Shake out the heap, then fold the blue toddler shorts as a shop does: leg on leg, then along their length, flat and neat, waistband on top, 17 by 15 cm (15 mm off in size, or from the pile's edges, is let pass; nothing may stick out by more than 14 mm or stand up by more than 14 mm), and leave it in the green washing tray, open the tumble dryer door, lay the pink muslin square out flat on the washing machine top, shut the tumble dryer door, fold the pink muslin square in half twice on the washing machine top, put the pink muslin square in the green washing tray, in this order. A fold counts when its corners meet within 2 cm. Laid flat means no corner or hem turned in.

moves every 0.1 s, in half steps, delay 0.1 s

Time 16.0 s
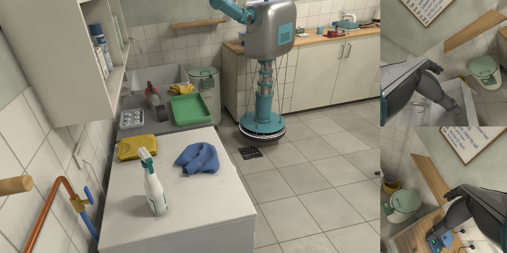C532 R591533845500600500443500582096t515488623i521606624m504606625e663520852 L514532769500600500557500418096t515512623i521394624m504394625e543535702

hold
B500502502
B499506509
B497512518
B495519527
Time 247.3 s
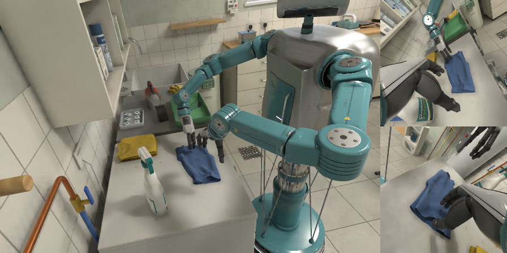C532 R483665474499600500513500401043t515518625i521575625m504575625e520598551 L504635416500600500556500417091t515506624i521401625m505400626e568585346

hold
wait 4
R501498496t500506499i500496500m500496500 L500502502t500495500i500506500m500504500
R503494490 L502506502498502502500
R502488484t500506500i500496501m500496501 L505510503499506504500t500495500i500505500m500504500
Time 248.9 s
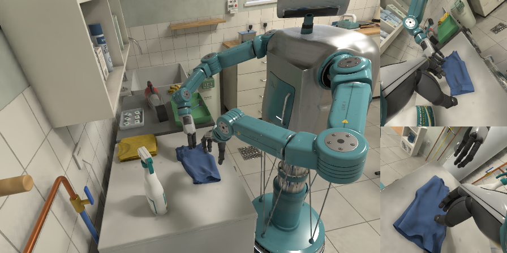C532 R485658462500600500512500401018t516530624i521562626m504563625e516594543 L507642420489599495544501410063t515493624i521417625m504413626e569588347

R505490465498502500500t500504500m500495500e493496475 L507520509497512508500t500496500i500505500m500505500
R505494463t499504500m500496500 L507522507497512508500t500496500i500505500m500505500
R505494463500502500500t499504500 L505522507495512511500t500496500i500505500m500505500
R505496463t500502499i500497499 L505524507495512511500t500496500i500505500m500506500
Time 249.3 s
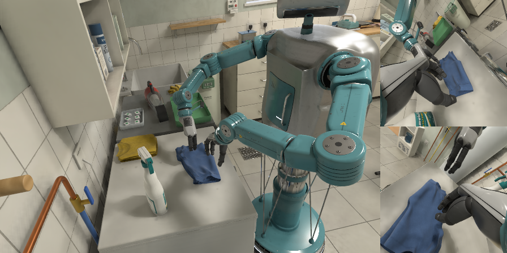C532 R486656454500600500511500401008t515534624i521557626m504557625e515593537 L508646421482598494536501407053t515489624i521423625m504419626e569590347

R505498463t501507498i500495498m500498499 L505522507497510508500t500496500i500505500m500506500
R505500463t500501500i500499500m500499500 L503522506497508506500t500496500i500505500m500506500
R505502463500502500500t500504499i500498499m500499499 L503524506497508506500t500496500i500505500m500506500
R507506463t500506498i500497499m500498499 L505524505499506506500t500495500i500505500m500506500
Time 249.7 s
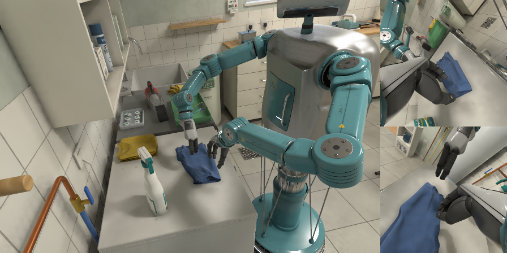C532 R487656446500600500510500401001t515538624i521554625m504556625e515593530 L508651423476597493530500404042t515484624i521429625m504426626e569593348

R507508463500502500500t500499501i500502501m500501501 L503522504499506506500t500495500i500505500m500506500
R507510465m500501501 L503522504499506506500t500495500i500505500m500506500
R505510465i500503501 L503524506499506506500t500495500i500505500m500506500
R503512465500502500500 L505524505499506504500t500495500i500505500m500506500
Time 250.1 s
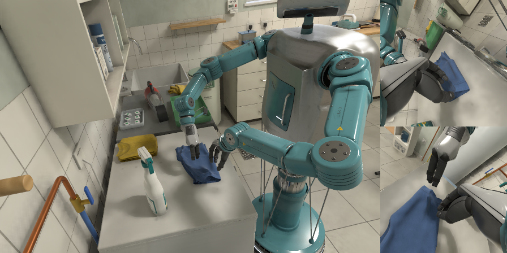C532 R488658439500600500509500400003t515538624i521556626m504556625e515595523 L509656423471596493525500403030t515479624i521435625m504433626e570595348

R505514465 L505524503499504504500t500495500i500505500m500506500
R506516467498502500500 L503522504499504504500t500495500i500505500m500506500
R506518467e508504467 L501522504499506506500t500495500i500505500m500506500
R506518469500502500500 L501522504499506506500t500494500
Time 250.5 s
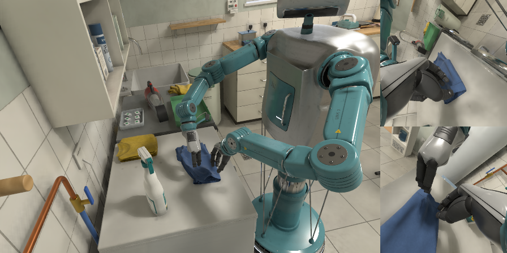C532 R489661431501600500508500400004t515537625i521556625m504556625e517597516 L509661424468594493522500402018t515473625i521441625m504441626e570598349

R504518469 L502520502499504504500t500494500m500502499
R506520473 L502518502499504504500t500494500
R505516475 L502516502t500494500
R504512481 L500514502500502502500t500498499i500502499m500501500
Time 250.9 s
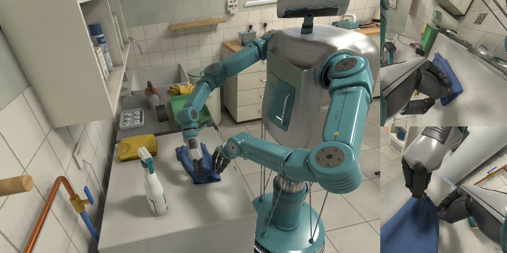C532 R490665425501600500507500400004t515537625i521556625m504556625e519598508 L509665425464593493518500402008t515467625i521443625m504444625e571600350

R502510488 L500508500500502502500t500494498i500504498m500502499
L500504500t500498500i500501500m500499500
Lt500495499i500502500m500501500
Lt500492498i500504499m500502500
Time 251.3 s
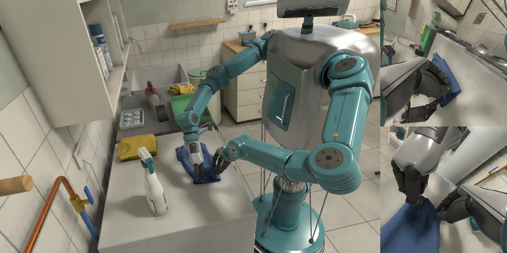C532 R491666423501600500507500400004t515537625i521556625m504556625e520599506 L509666425463593494517500401002t516462624i521446625m504444625e571600350

Lt500501501i500498501m500500501
Li500497501
R500504500 L500504500
R500510500 L500512500m500499500
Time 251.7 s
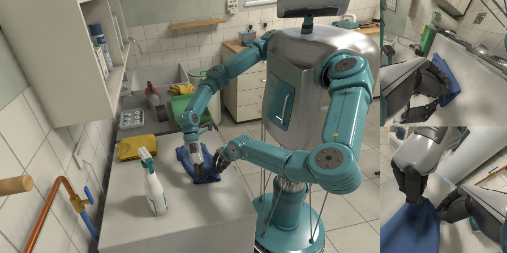C532 R491666423500600500507500400004t515537625i521556625m504556625e521599506 L509666425463593494517500401002t515462624i521444625m504445626e571600350

R500516498 L500518500
R498516498 L500520500
R498516500 L500520500
R500516502 L500520500
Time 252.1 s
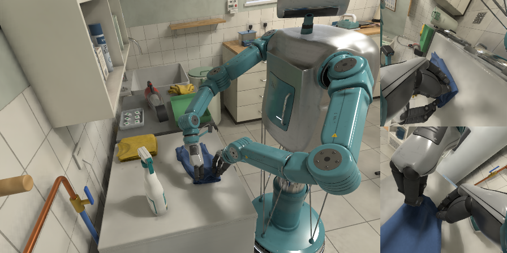C532 R491669423501600500507500400004t515537625i521556625m504556625e522601505 L509670425463593494517500401004t515463625i521444626m504444625e571602351

R500514500 L500516500
hold
R500502500
L500500500
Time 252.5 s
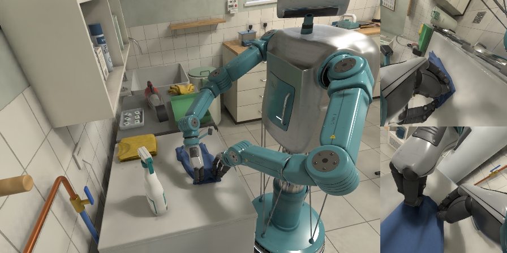C532 R490671423501600500507500400004t515537625i521556625m504556625e523602504 L509673425463593494517500401004t515463625i521444626m504444625e571603351

hold
hold
L498504500
L498506500
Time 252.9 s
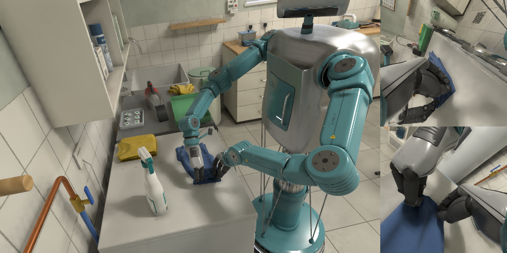C532 R491671423500600500507500400004t515537625i521556625m504556625e523602504 L509673425463593494517500401004t515463625i521444626m504444625e571603351

L498508498
L498510498
L498510498i500499500
L498510498t500500499
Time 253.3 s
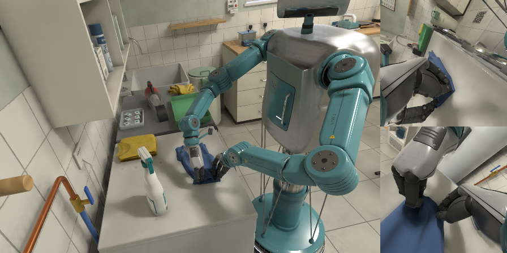C532 R491671423500600500507500400004t515537625i521556625m504556625e523602504 L509673425463593494517501401003t515463625i521445625m504444625e570603352

hold
Li500497501
Lm500499500
hold
Lt499499500i501496501
Lt499500500i501497501
Lt500496499i500501500m500501500
Lt501493498i500503499m500502499
hold
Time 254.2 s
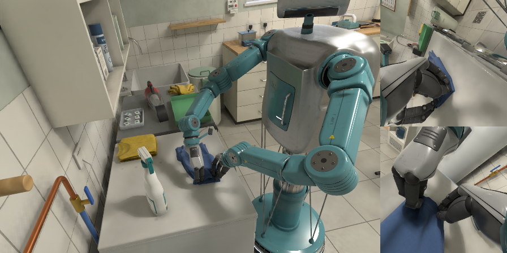C532 R491671423500600500507500400004t515537625i521556625m504556625e523602504 L508674425463593494517501401000t515461623i521446624m504445625e570603352

Lt501496499
hold
L499510496
R500506500 Lt501500500
R500510500 Li500500501
R500510498 Li500499501
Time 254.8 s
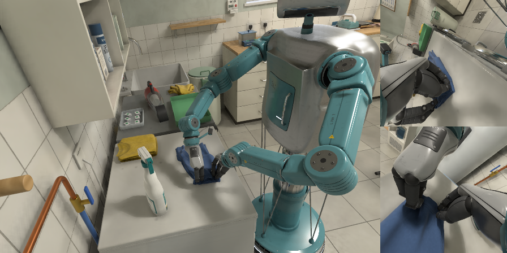C532 R491672423500600500507500400004t515537625i521556625m504556625e523602504 L508674425463593494517501401000t515458623i521448624m504446624e570603352

R498510498 Lm500500501
Rm500501500 Lt500501500
R500504500
Rm500502501
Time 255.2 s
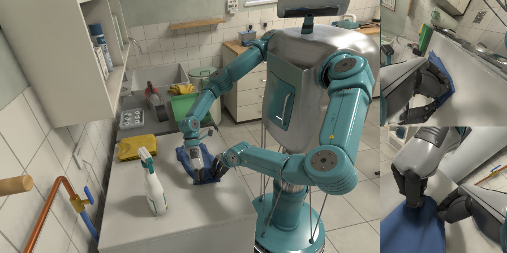C532 R491673423500600500507500400003t515537625i521555625m504555625e523603503 L508674425463593494517501401000t515459623i521448624m504446625e570603352

Ri501501500m500502501 L499512496t500501501i500498501
Ri501502500 Lm500499500
Rt500501499m500502501
hold
Ri500501501 L499510494t500501500
Rm500502502 Lt500502500
R496502501m500501501
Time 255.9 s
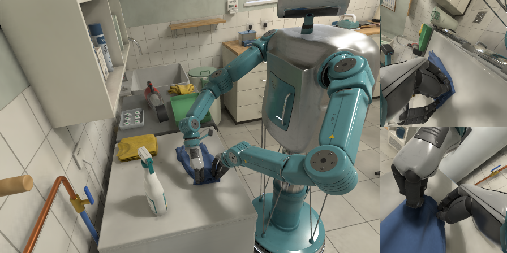C532 R491673423500600500507500400003t515537624i521556625m504556625e523603503 L508674425463593494517501401000t515460624i520448624m504446624e570603352

R494504501t500505499i499498499m500499500 L499510496i501497501
R490504499t500506499i499497499m500498499
R490504499t500504499 L499512496t501500501i500498501
R490502501i500499500 Lm500500501
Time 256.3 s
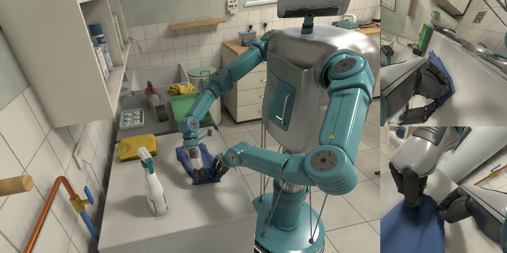C532 R489673423501600500507500400000t515541623i521554625m504554624e524603501 L508674425463593494517501401000t515461624i521448624m504446624e570603352

R490502501t500499500 Lt501499500
R488504500i500501500m500501501
R488504500
R490502499t500499501
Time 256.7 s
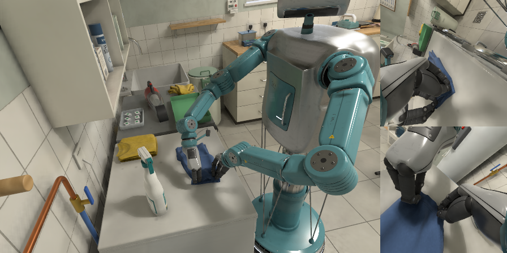C532 R488673423501600500507500400000t516541623i521554625m504554624e525602499 L508674425463593494517501401000t515460624i520448624m504446625e570603352

R488502500t500498501 Lt500501500
R488504500i500501501 Li501498501
R490504499
R492504501
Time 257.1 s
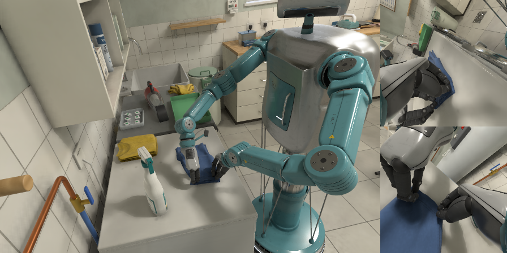C532 R486673423501600500507500400000t517540624i521555625m504554625e526602495 L508674425463593494517501401000t515461624i521448624m504446625e570603352

R494502501
hold
R496504501500502502500
hold
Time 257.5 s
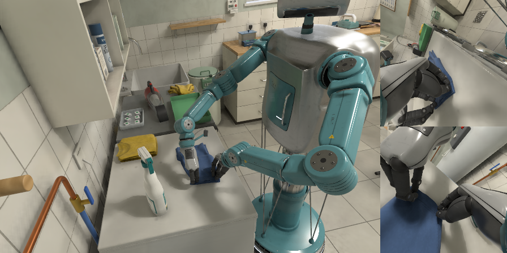C532 R486673423500600500507500400000t517539624i521555625m504554625e526602495 L508674426463593494517501401000t515461624i521448624m504446625e570603352

Li500497501
hold
R496500503i500501500 L501508496t501501500i500496501m500499500
R496488503t498493501i501508501m500508501 L503500495499500494500t500507501i501490502m500493501
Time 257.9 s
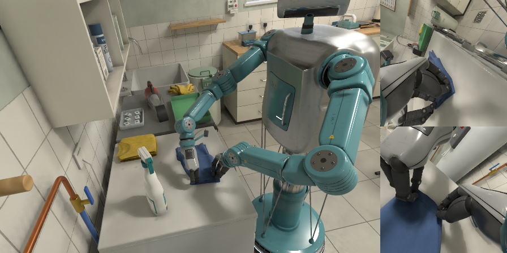C532 R486673423500600500506500400000t517539624i521555625m504554625e526602496 L508674425463593494517501401000t515461624i521448624m504446625e570603352

R496474503t498483501i501516501m500517501 L506486497499500490500t500516501i501481502m500483501
R497458505t499479500i500518500m500515500 L506464497500500488500t500520501i500481501m500480500
R499446508i500515500m500514500 L502446498502500488500i500483500m500484500
R500440512i500508499m500509499 L499438496502496486500m500492499
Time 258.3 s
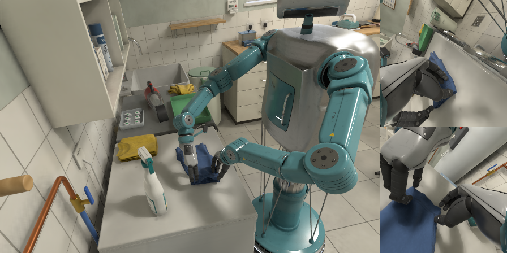C532 R485665424500600500506500400036t515521625i521573626m504571625e521599503 L509667425470595495517500401037t515479625i521428626m504427626e569599351

R499444522502502498500m500506500 L497440494504490483500i500496500
R496452543 L495446495506484483500
R494460561500504500500e472474578 L495454495506480483500
R494466572e477476586 L494460497504482485500
